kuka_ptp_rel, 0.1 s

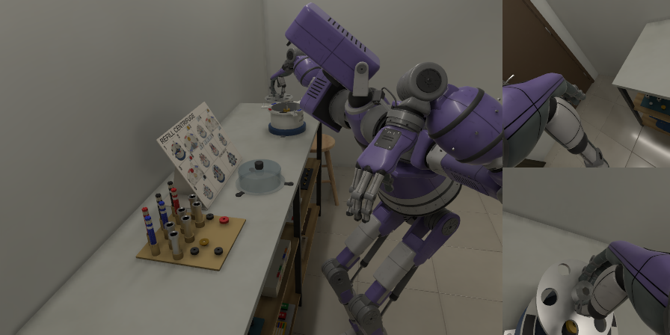R joints -21 58 112 63 50 -87 -14, 45 -810 193, 1 0 -100, 46 -89 0, 28, tips 14 24 124, 24 67 125, 6 68 125, -10 43 56. L joints 136 97 -54 129 90 -108 49, 330 400 340, 0 0 -100, -92 -39 0, 96, tips 15 12 123, 21 -106 124, 4 -106 125, -13 -107 122. Torso joints 367. Base. Camera 708 918 731, -24 -86 -45, -95 31 -7

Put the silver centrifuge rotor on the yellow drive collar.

R: PTP_REL {A1 -0.34, A2 -0.58, A3 1.00, A4 -1.09, A5 0.08, A6 0.35, A7 -1.70}
R: GRIP(13.1)
